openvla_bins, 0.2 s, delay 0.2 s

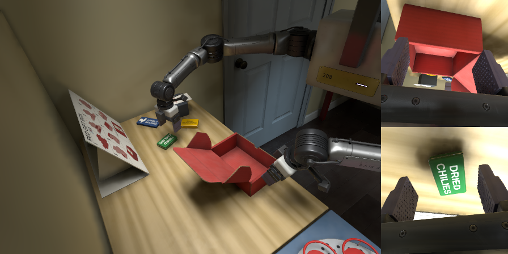R -93 -9 1023, 11 78 61, 78 31 -54, 80. L 273 140 715, -15 51 85, -81 43 -40, 84. Base. Camera 694, -10 -78 -62

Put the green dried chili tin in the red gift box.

119 151 126 128 126 126 217 128 128 128 128 128 128 228 128 128 128
